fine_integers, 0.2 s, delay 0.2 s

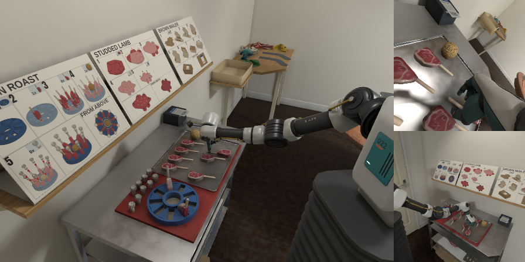R 378 -652 59, -4 17 -98, -28 -95 -15, 17, tips 15 24 124, 15 70 126, 6 43 74, -10 40 66, -21 39 59. Base. Camera 593 443 884, -11 -83 -54, -99 11 3
37793,-65176,5866,-29458,4161,961,1745,1504,2426,12413,1530,7001,12574,615,4342,7390,-955,4022,6576,-2133,3935,5929,0,0,0

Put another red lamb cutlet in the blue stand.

37696,-65133,5446,-29476,4116,964,1583,1499,2630,12412,1524,6686,12523,574,4374,7326,-957,4035,6540,-2080,3912,5905,12,-14,1
